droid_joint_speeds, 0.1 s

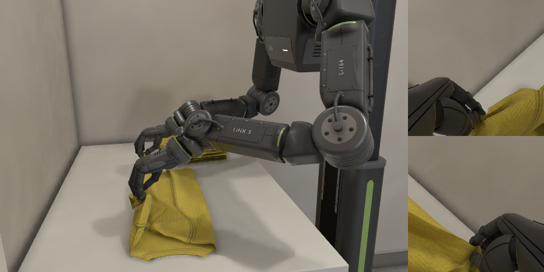R joints -5 17 -23 105 -22 -40 42, 500 -153 79, 41 1 -91, 91 0 41, 0, tips 11 42 100, 21 47 105, 3 51 105, -10 44 102, -23 46 92. L joints 11 40 -42 110 -6 -56 59, 503 189 106, 27 0 -96, -96 -1 -27, 0, tips 12 -49 99, 18 -49 106, 2 -46 104, -11 -41 102, -24 -43 92. Torso joints 830. Base. Camera 482 984 464, -15 -95 -28, -99 16 -2

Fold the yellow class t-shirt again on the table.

[-0.22, -0.07, 0.07, 0.05, -0.46, 0.31, 0.24, 1.00, 0.000, 0.000, 0.000, 0.000, 0.000, 0.000, 0.000, 0.000, 0.000, 0.000, 0.000, 0.000, 0.000, 0.000, 0.000, -0.19, 0.01, 0.03, 0.06, -0.28, 0.08, 0.14, 1.00, 0.000, 0.000, 0.000, 0.000, 0.000, 0.000, 0.000, 0.000, 0.000, 0.000, 0.000, 0.000, 0.000, 0.000, 0.000, -0.005, 0.000, 0.000, 0.00]
